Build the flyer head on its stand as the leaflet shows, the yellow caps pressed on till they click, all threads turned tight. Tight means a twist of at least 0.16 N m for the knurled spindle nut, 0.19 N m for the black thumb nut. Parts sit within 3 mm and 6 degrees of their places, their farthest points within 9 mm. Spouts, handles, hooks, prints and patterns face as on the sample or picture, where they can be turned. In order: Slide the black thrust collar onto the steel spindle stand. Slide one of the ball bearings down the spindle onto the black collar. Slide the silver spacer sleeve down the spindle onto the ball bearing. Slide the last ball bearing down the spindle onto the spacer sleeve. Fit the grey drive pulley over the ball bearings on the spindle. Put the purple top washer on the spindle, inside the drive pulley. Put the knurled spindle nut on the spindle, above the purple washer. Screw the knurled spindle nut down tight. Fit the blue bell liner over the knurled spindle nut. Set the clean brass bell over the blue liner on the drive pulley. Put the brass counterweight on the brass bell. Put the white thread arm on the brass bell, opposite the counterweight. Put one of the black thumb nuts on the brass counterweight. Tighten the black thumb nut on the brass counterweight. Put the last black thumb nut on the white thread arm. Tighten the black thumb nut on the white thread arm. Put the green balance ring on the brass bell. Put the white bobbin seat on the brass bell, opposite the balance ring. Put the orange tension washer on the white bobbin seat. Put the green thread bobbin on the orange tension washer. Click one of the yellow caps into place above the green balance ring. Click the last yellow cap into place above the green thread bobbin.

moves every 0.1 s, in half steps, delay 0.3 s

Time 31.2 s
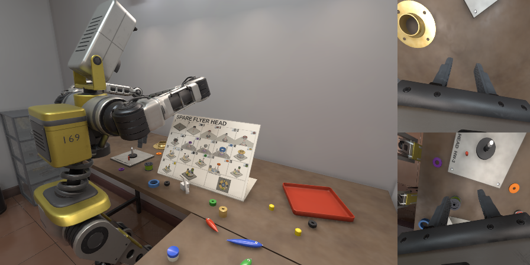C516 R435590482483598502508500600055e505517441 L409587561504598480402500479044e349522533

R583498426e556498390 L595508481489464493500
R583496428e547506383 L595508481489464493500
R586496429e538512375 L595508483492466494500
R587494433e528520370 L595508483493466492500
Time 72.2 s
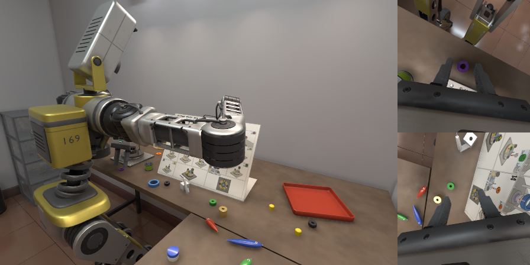C516 R517583419483598501508500600055e513537348 L407613471487594468407500535043e365537536

hold
hold
L500500500500498500460
L500500500500500500460
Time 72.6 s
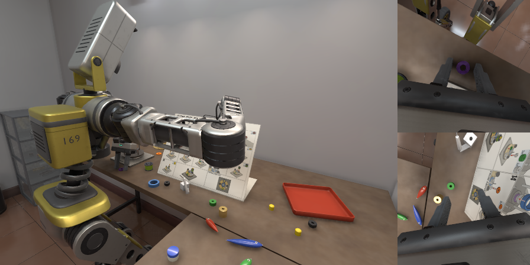C516 R517583419483598501508500600055e513537348 L407615471488594468407500536043e366539536

L500500500500500500468
hold
hold
hold
L500488500
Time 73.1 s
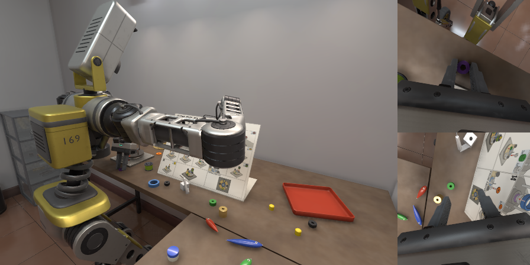C516 R517583419483598501508500600055e513537348 L407615471488594468406500535025e366539536

L499472504
L503452520500498500500
L506436538500496500500
L508436563500494500500
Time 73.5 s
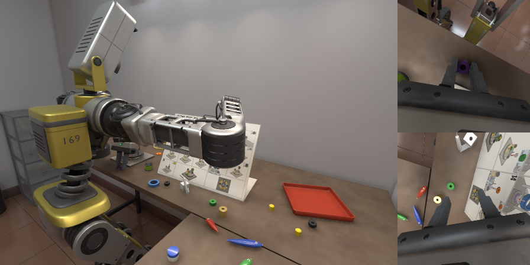C516 R517583419483598501508500600055e513537348 L407613471488594468406500535025e365537536

L511446583500492500500
L512454587500490500500
L511460576501492502500e463478491
L508470554501494502500
